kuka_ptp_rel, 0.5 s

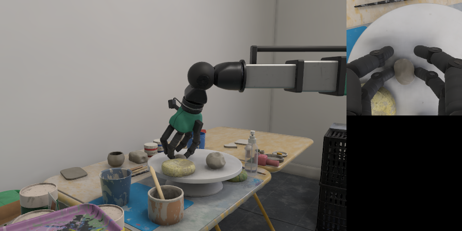R joints -84 78 106 -19 -75 142, 203 716 99, 34 22 -91, 56 -83 0, 27, tips 18 -22 147, 18 21 146, -18 23 147, -18 -23 147. Torso joints 568. Camera -595 808 337, 98 -10 -16, -10 -99 0

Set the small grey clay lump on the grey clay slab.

GRIP(27.8)
SET_torso({t1 30.7})
